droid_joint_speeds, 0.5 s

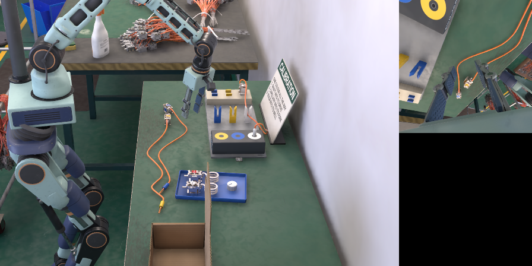R joints 12 40 -8 92 17 61 30, 513 -103 929, -12 22 -97, -85 -52 -1, 48. Torso joints 374. Base. Camera 90 -1841 1887, 22 83 -51, 97 -24 2

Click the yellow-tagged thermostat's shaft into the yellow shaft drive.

[0.19, -0.02, 0.07, 0.23, 0.40, 0.08, 0.14, 0.65, 0.000, 0.000, 0.000, 0.000]
